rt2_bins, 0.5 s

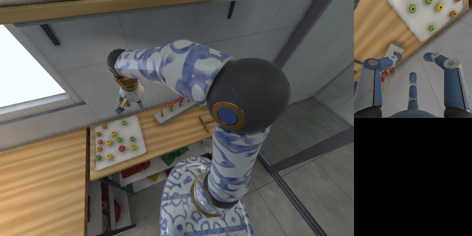R 428 287 254, 29 11 -95, 77 56 30, 54, tips 0 -35 147, 30 17 146, -30 18 147. Base. Camera 12 144 697, 58 -6 -81, -10 -99 0

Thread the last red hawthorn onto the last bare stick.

0 79 186 68 137 126 92 158 128 128 128 128 128 128 128 128 128 128 128 128
